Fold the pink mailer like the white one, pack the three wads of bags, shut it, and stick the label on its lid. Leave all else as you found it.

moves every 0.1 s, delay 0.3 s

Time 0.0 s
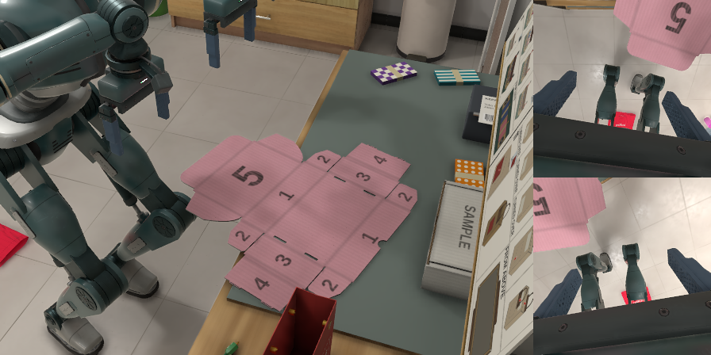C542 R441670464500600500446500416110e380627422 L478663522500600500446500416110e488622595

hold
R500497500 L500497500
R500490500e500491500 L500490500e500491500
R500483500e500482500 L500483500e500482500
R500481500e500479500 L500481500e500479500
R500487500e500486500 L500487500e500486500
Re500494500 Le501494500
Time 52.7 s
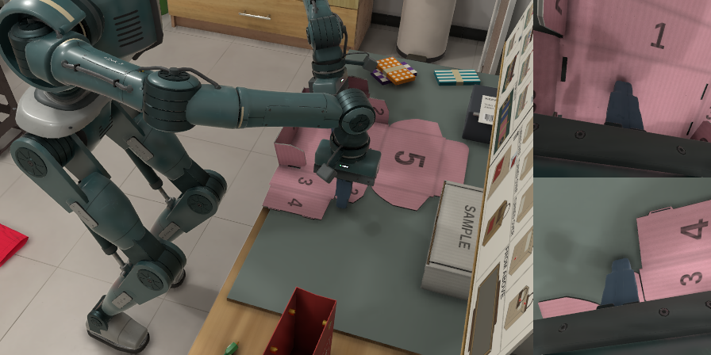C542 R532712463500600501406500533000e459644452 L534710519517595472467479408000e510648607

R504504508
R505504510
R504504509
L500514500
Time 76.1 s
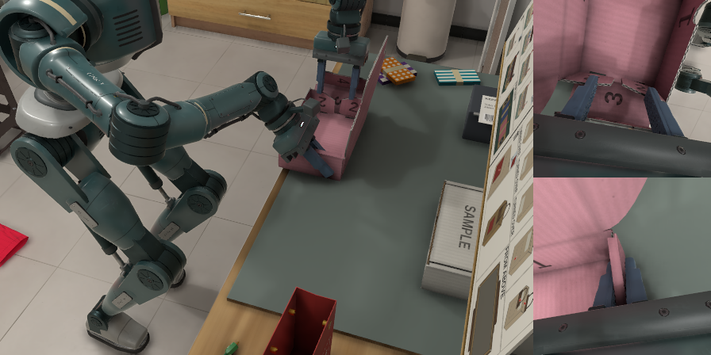C542 R528708483566571476467500406010e448650439 L533697536496598483406502533061e510644615

R501518497500499499500
hold
hold
hold
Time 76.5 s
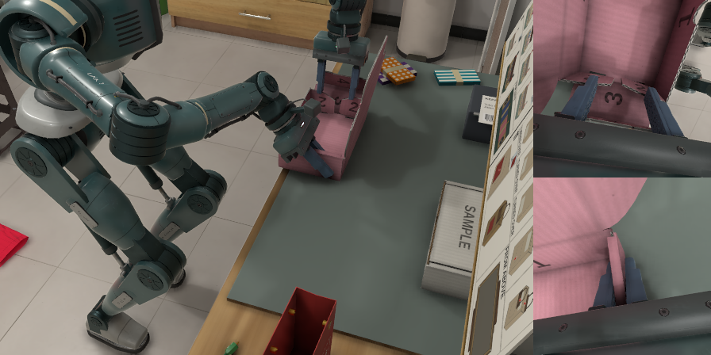C542 R528709483566572476467499406010e448650439 L533697536495598483406501533060e510644615

hold
R501519497500499499497 L500508500501500501497
R501521497 L500508500501500501492
hold
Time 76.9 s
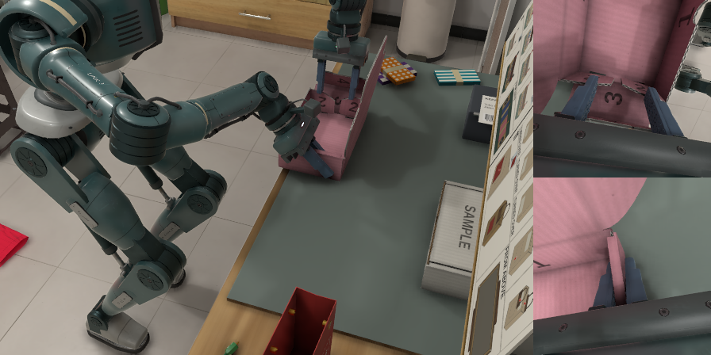C542 R528709483566572476467500406010e448650439 L533697536495598483406501533060e510644615

R501521497 L502508500501499501496
hold
hold
L503507499500500500500
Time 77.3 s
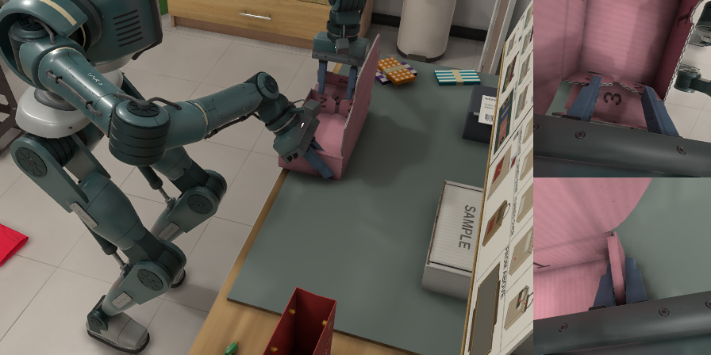C542 R528709483566572477467500406009e448650439 L533698536495598483406501533050e510644615

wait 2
R501512498500499499495
R501505499 L503505499
R501503499 L503495501
L502482503
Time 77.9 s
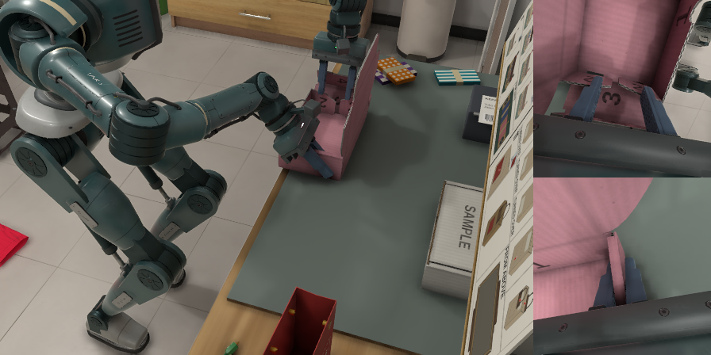C542 R528709483566572477467500406009e448650439 L533698536494598483406500533049e510644615

R502506499 L501472503
R501509498 L501470504499497500491
R501510498 L504481507494482503500
L507492510489466505500e493499532
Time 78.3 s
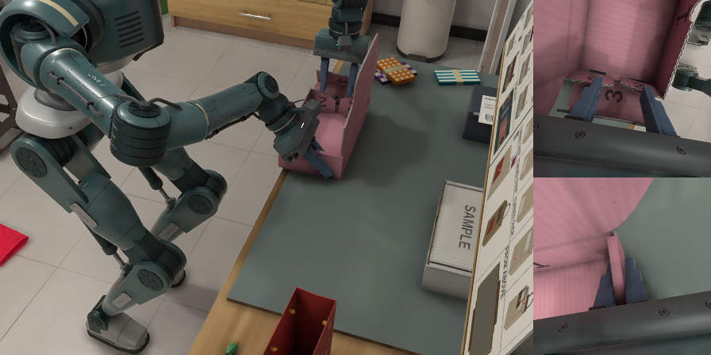C542 R528709483566572477467500405009e447650439 L533695537494598484406499533049e510643616

L508497512486457506500
L508497511485456506500
L508498511485456506500
L509497511485456506500
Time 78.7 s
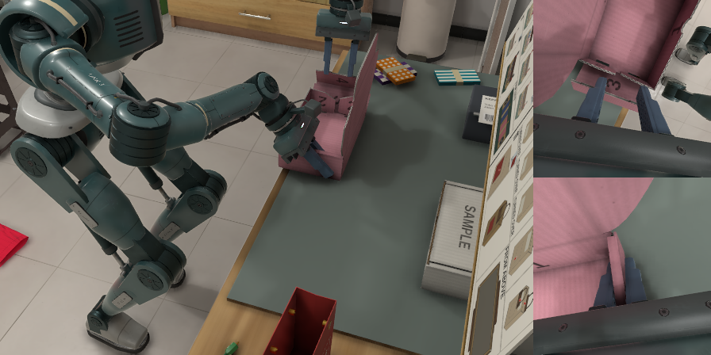C542 R528709483566572477468500405009e447650439 L534686540496597474400498509040e508640623

L509497511486456506500
L509499511485455507500e487500524
L509501511485457507500
L511504512483459505500
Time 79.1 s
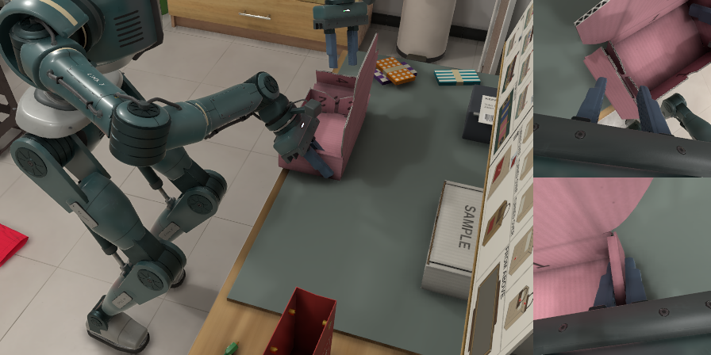C542 R528709483566572477468500405009e447650439 L538684545512589456415486449040e503642638

L520515517478469499500
L526526521474481492500
L523538516479490491500
L514543505488496494500
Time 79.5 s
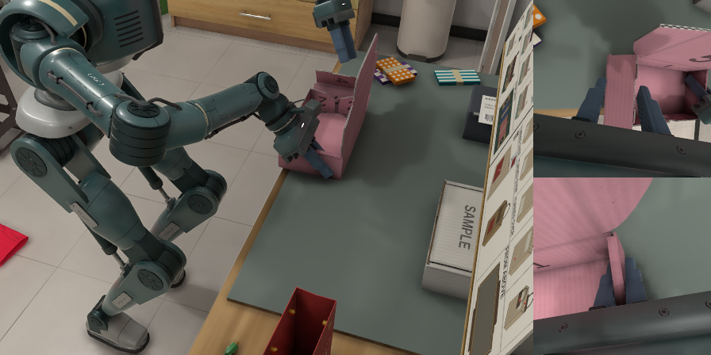C542 R528709483566572478468500405009e447650439 L542684550535580451462464415040e497644648

L507530499495499497500
L503513499
hold
hold
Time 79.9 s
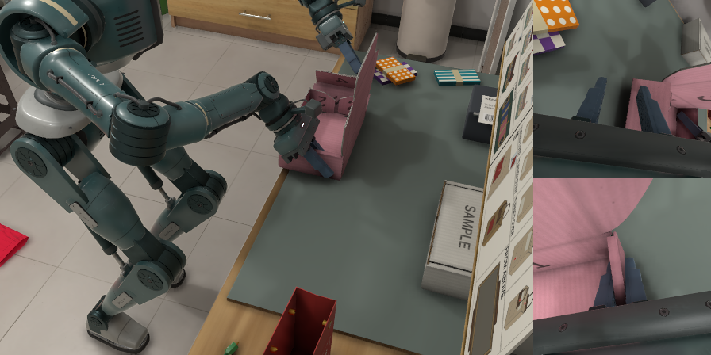C542 R528709483565572478468500405009e447650439 L550697556553559439473443422040e490654657

hold
hold
L501501499
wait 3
L496499484498500501500
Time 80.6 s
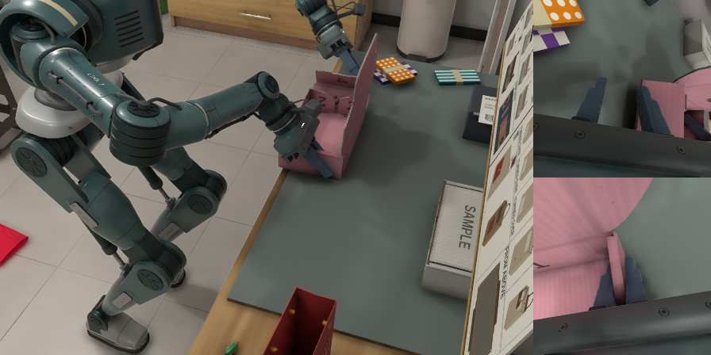C542 R528709484565572478468500405009e447650439 L551700556553557438472443423040e490656656

R501511498 L491497469496500502500e513506483
L488494464494500503500e514505481
L489492467494500503500
L489495467498500501500
L490499470505500498500
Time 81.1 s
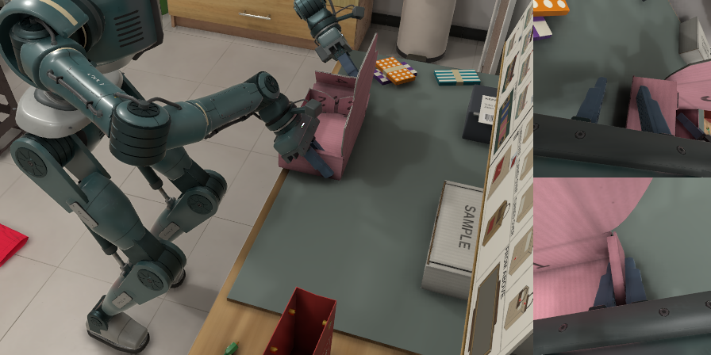C542 R528709484565572478468500405009e447650439 L549699549553556436473440425040e492657653

L492503474514500495500
L495506480523500492500
L497510488529500490500e521487458
L499513494530501490490e518484458
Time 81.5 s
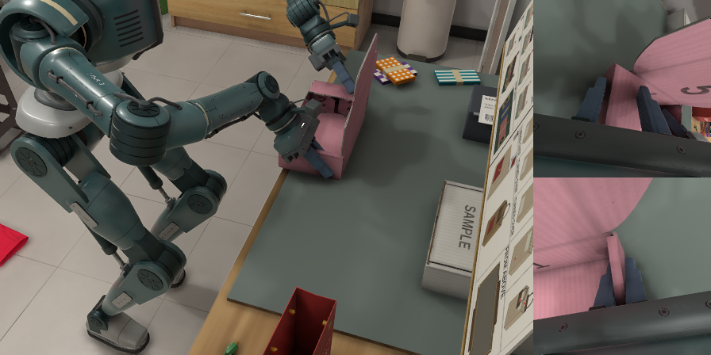C542 R528709484565572478468500405009e447650439 L544697536553555435474438426040e498660644

L499516496527501491490
L500517498521501493490
L500516499514502497490
L501514501509501499477
